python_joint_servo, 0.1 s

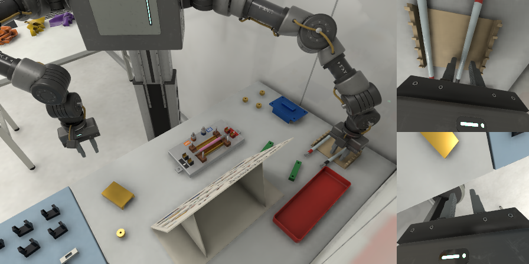R joints 97 15 -123 112 -59 -5 -24, 441 -138 123, 0 0 -100, 46 -89 0, 32. L joints 71 65 -126 42 -44 30 27, 376 761 23, -1 0 -100, 83 56 0, 30. Torso joints 881. Base. Camera 980 262 797, -68 -3 -73, -2 100 -2
right.servo_j([1.688, 0.269, -2.148, 1.962, -1.024, -0.090, -0.420])
right.gripper.move(0.032)
left.servo_j([1.242, 1.131, -2.199, 0.727, -0.762, 0.524, 0.464])
left.gripper.move(0.030)
torso.move(0.881)
base.move(0.000, 0.000, 0.000)

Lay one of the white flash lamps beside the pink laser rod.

right.servo_j([1.688, 0.270, -2.148, 1.964, -1.024, -0.091, -0.419])
left.servo_j([1.222, 1.129, -2.190, 0.718, -0.743, 0.533, 0.470])
left.gripper.move(0.008)
